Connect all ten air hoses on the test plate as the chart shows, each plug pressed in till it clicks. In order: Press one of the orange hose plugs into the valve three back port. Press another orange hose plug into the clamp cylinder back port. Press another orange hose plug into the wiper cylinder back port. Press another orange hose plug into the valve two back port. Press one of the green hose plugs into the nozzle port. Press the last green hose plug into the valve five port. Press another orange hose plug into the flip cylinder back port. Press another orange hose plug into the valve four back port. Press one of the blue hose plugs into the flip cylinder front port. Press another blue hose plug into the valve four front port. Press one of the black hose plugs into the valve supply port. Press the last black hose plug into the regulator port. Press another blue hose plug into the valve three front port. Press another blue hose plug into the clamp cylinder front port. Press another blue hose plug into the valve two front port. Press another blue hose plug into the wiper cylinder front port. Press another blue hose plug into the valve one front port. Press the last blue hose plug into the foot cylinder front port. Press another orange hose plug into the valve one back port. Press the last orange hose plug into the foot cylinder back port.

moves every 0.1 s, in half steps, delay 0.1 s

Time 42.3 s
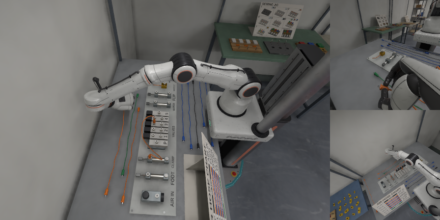C554 R445694418476585548595510530000t524550654i526578656m509562595r486558585l470558576e527602387

R487370515463508514500m500501496r499501497l500501497
R491372518453506516500
R497378520445504518500m500502498r499502498l500501498
R507402518439500515500
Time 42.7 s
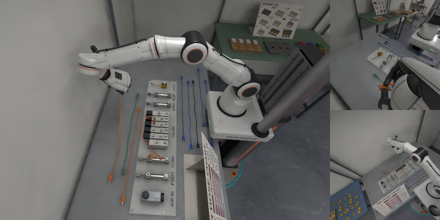C554 R442667420468592523594528520000t524550654i526578656m509563590r486558581l469559573e536585397

R517428519435498511500
R535464520436498507500m500501499r500502499
R553494518436500503500
R575522517436504499500
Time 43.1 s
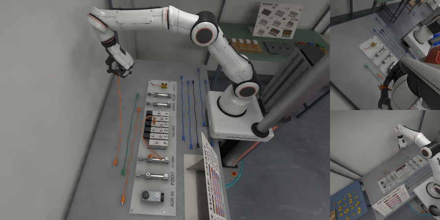C554 R447655421460589479591541504000t524550654i526578656m509564589r486561580l469559572e545576411

R591540514436508495500
R602558513438514491500
R604568513442520489500
R606580513445524486500
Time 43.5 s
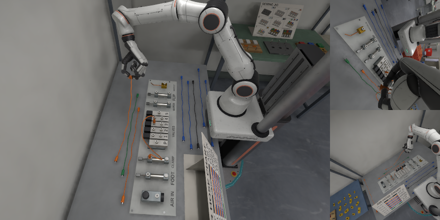C554 R466663422459573445591535478000t524550654i526578656m509564589r486561579l469559572e554572422

R604586511451526484500
R596596508457524480500
R586598506463522478500
R566594505475516479500
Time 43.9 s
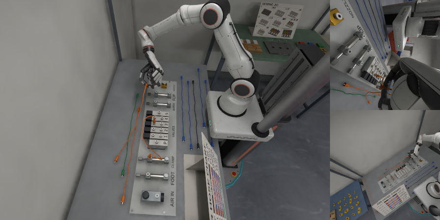C554 R487682423454556431587512452000t524550654i526578656m509564589r486561579l469559572e554578435

R548590502485508481500
R526574501492502490500
R512556501
R504528498502500498500
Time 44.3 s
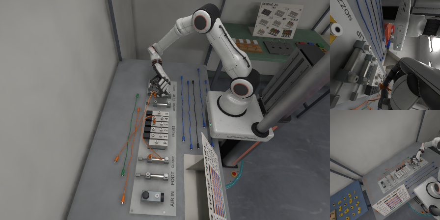C554 R495700423455552427584497446000t524550654i526578656m509564589r486561579l469559572e549589443

R502508498
Rt502512495i502488494
Rt502508497i502492496
Rt501506498i501494497
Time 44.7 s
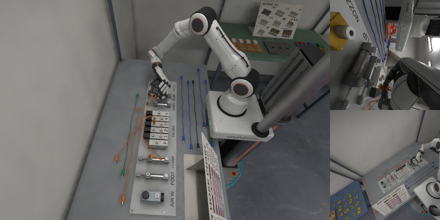C554 R495703423456553427584497446000t524550654i526578656m509564589r486561579l469559572e548589443

hold
R502498498
R502498496
hold
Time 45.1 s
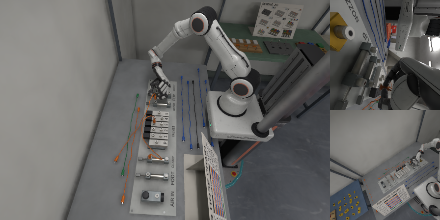C554 R495703423456553428584497446000t524550654i526578656m509564589r486561579l469559572e548589443

hold
hold
R502508498
R502516498498500498500
